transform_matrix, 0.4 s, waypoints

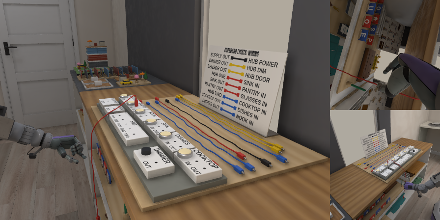R 650 259 693, 43 -72 -55, 86 52 0, 12, tips 15 25 122, 15 69 123, 6 36 87, -9 31 78, -18 32 70. Base. Camera 430 -766 1212, 51 81 -30, 85 -53 -1
matrix: -0.281 0.856 0.433 0.650 0.467 0.516 -0.718 0.259 -0.838 0.000 -0.545 0.693; gripper: 0.012; thumb: 0.015 0.025 0.122; index: 0.015 0.069 0.123; middle: 0.006 0.036 0.087; ring: -0.009 0.031 0.078; little: -0.018 0.032 0.070
base: 0.000 0.000 0.000

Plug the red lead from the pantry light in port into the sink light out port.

matrix: -0.281 0.856 0.433 0.650 0.467 0.516 -0.718 0.259 -0.838 0.000 -0.545 0.587; ring: -0.008 0.032 0.077; little: -0.018 0.032 0.071
